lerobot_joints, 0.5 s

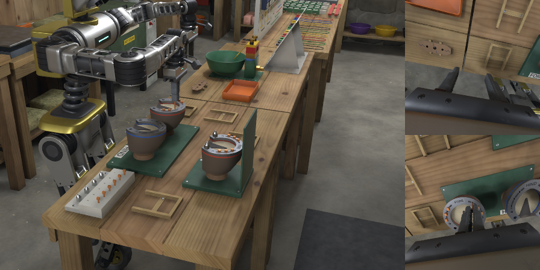R joints 91 17 -86 104 -88 94 89, 376 -4 1039, 0 0 -100, -4 -100 0, 5. L joints 135 95 -122 125 -86 103 28, 300 390 1063, 0 0 -100, -7 -100 0, 60. Torso joints 468. Base. Camera 864 -1457 1653, -23 87 -44, 96 27 2
{"right_j1.pos": 91.2, "right_j2.pos": 16.9, "right_j3.pos": -86.3, "right_j4.pos": 103.7, "right_j5.pos": -87.8, "right_j6.pos": 93.7, "right_j7.pos": 89.5, "right_grip.pos": 4, "left_j1.pos": 135.3, "left_j2.pos": 95.1, "left_j3.pos": -122.2, "left_j4.pos": 125.2, "left_j5.pos": -85.6, "left_j6.pos": 102.8, "left_j7.pos": 27.7, "left_grip.pos": 54, "t1.pos": 467.7, "forward.pos": 0.0, "left.pos": 0.0, "turn_left.pos": 0.0}

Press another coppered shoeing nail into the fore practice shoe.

{"right_j1.pos": 90.5, "right_j2.pos": 17.0, "right_j3.pos": -86.9, "right_j4.pos": 103.8, "right_j5.pos": -88.6, "right_j6.pos": 93.1, "right_j7.pos": 89.5, "right_grip.pos": 0, "left_j1.pos": 135.3, "left_j2.pos": 95.1, "left_j3.pos": -122.2, "left_j4.pos": 125.2, "left_j5.pos": -85.6, "left_j6.pos": 102.8, "left_j7.pos": 27.7, "left_grip.pos": 54, "t1.pos": 467.6, "forward.pos": 0.1, "left.pos": 0.0, "turn_left.pos": 0.0}
